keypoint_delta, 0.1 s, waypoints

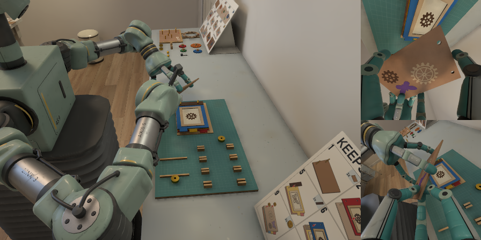R -52 435 665, 3 53 85, 53 71 -46, 0, tips 0 -9 146, 6 5 145, -5 5 145. L -26 465 751, 54 68 -50, 64 5 76, 138, tips 0 77 147, 66 -38 147, -67 -38 147. Base. Camera 626, -1 62 79, 100 2 0

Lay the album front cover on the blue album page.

R500499501501501498501501498t500506497i493496496m507495495 L500500501488499486511500513t500491503i486508504m514507503 B500500500
